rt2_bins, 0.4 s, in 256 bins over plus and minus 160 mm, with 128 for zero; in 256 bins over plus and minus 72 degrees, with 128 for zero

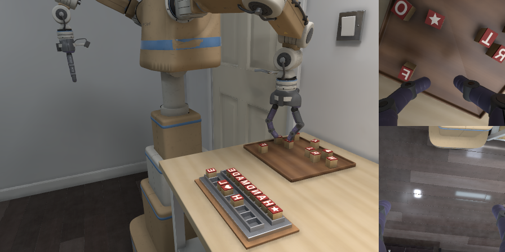R 387 -129 252, 0 0 -100, 0 100 0, 126, tips 0 -74 146, 0 74 147. L -172 487 79, 0 0 -100, -42 91 0, 29, tips 0 23 146, 0 -22 147. Base. Camera 411 1083 395, -38 -86 -33, -91 42 -5

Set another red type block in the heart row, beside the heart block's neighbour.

0 128 128 128 128 128 128 0 128 128 128 128 128 128 91 80 118 128 128 187 197 128 128 128 128 128 128 128 128 128
